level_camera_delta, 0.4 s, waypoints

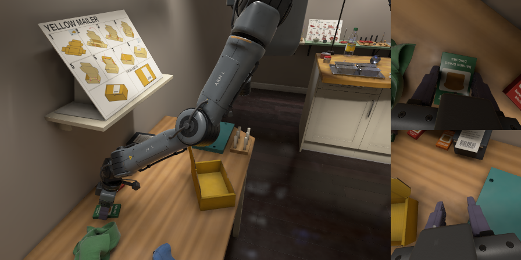R 11 578 1037, -65 75 -15, -25 -2 97, 40. L -341 732 656, -33 94 -3, -6 1 100, 58. Base. Camera 1569, 0 51 86, 100 0 0

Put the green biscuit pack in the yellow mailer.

R500500500 L500494500500500500497 B500500500
